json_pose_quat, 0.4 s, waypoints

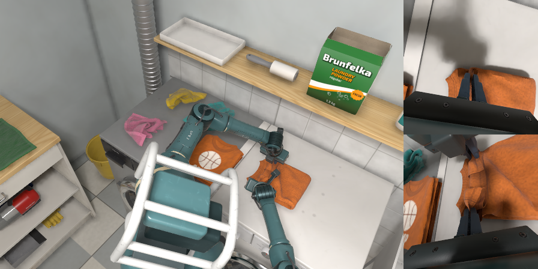R 431 318 887, 24 61 -76, 76 -60 -24, 2. L 555 417 888, 28 20 -94, 60 -80 1, 6. Base. Camera 1 -293 1998, 19 64 -75, 96 -28 1
{"right": {"position": [0.431, 0.318, 0.887], "rotation": [0.248, -0.860, -0.372, -0.245], "gripper": 0.002}, "left": {"position": [0.555, 0.417, 0.888], "rotation": [0.051, -0.935, -0.310, -0.167], "gripper": 0.006}, "base": [0.000, 0.000, 0.000]}

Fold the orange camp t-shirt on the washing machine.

{"right": {"position": [0.430, 0.318, 0.889], "gripper": 0.018}, "left": {"position": [0.552, 0.420, 0.889], "rotation": [0.053, -0.935, -0.309, -0.164], "gripper": 0.022}}
